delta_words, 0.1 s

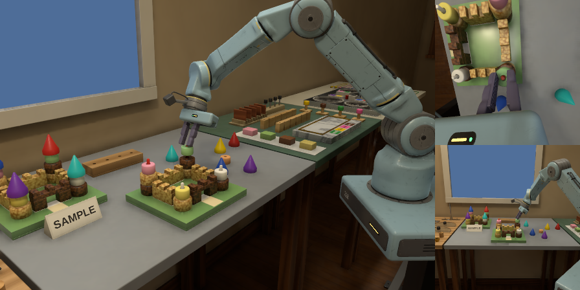R -88 314 943, -28 86 -42, -84 0 55, 16. Camera 439, 0 33 95, 100 -1 0

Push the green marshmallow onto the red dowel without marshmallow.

R down 13 tipaway 0 close 1
